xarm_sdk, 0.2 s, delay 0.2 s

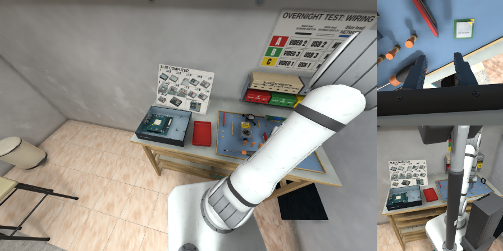R 290 -358 941, 0 1 -100, -69 -72 -1, 41. Base. Camera 0 141 1536, 64 -8 -76, -12 -99 0
arm.set_servo_cartesian([289.8, -357.8, 941.3, -179.6, 0.6, -43.9])
arm.set_gripper_position(314)
base.move(0.0, 0.0, 0.0)

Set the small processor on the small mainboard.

arm.set_servo_cartesian([271.5, -406.1, 900.6, -179.9, 0.2, -45.0])
